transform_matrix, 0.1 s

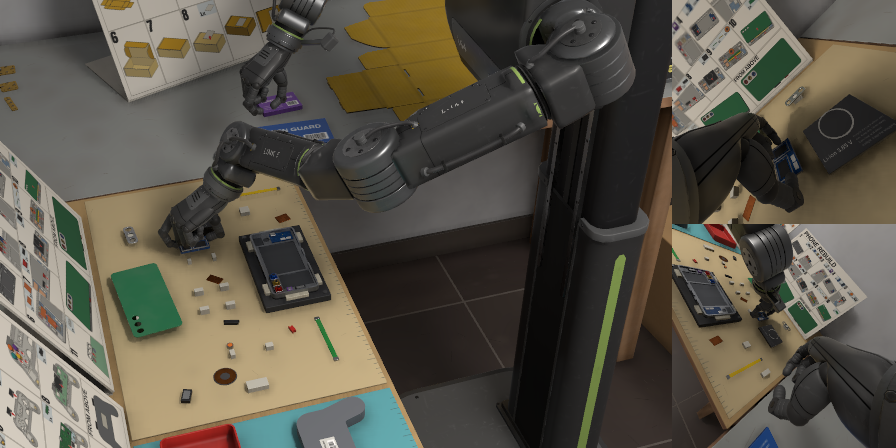R 389 -269 128, 0 0 -100, 93 36 0, 7, tips 15 25 91, 15 54 91, 6 36 62, -8 34 55, -18 33 50. L 563 -92 11, 0 0 -100, -100 -3 0, 27, tips 13 -13 91, 13 -67 91, 5 -37 57, -8 -34 50, -18 -33 46. Base. Camera 749 1248 1084, -24 -75 -61, -95 31 0
right matrix: -0.364 0.931 -0.002 0.389 0.931 0.364 0.004 -0.269 0.004 0.000 -1.000 0.128; gripper: 0.007; thumb: 0.015 0.025 0.091; index: 0.015 0.054 0.091; middle: 0.006 0.036 0.062; ring: -0.008 0.034 0.055; little: -0.018 0.033 0.050
left matrix: 0.033 -0.999 0.000 0.563 -0.999 -0.033 0.001 -0.092 -0.001 0.000 -1.000 0.011; gripper: 0.027; thumb: 0.013 -0.013 0.091; index: 0.013 -0.067 0.091; middle: 0.005 -0.037 0.057; ring: -0.008 -0.034 0.050; little: -0.018 -0.033 0.046
base: 0.000 0.000 0.000

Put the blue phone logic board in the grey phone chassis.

right ring: -0.008 0.033 0.055; little: -0.018 0.032 0.049
left matrix: 0.033 -0.999 0.000 0.563 -0.999 -0.033 0.001 -0.091 -0.001 -0.001 -1.000 0.023; gripper: 0.012; thumb: 0.013 -0.016 0.090; index: 0.013 -0.064 0.091; ring: -0.008 -0.035 0.049; little: -0.018 -0.034 0.045
